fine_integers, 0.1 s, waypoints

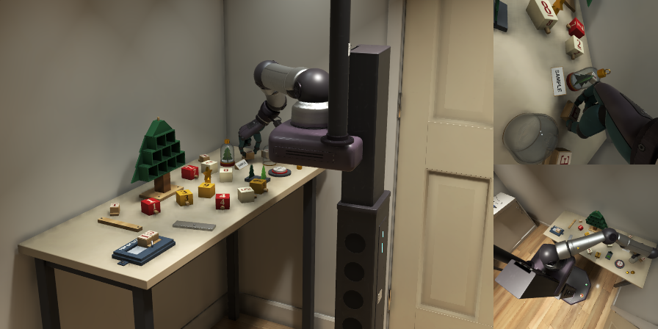R 508 -516 37, 14 -26 -95, 77 64 -6, 16, tips 15 25 124, 15 69 125, 7 44 67, -10 40 59, -21 39 53. Base. Camera -609 1922 863, 40 -86 -31, -91 -42 -1
50841,-51586,3704,12098,26220,-2666,1637,1489,2484,12419,1533,6852,12510,666,4390,6688,-957,3970,5917,-2100,3927,5349,0,0,0

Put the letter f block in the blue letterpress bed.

50517,-49543,7534,12211,26167,-2690,218,1587,3947,12050,1740,5263,12095,665,4387,6525,-960,4074,5762,-2098,4032,5184,31,-8,0
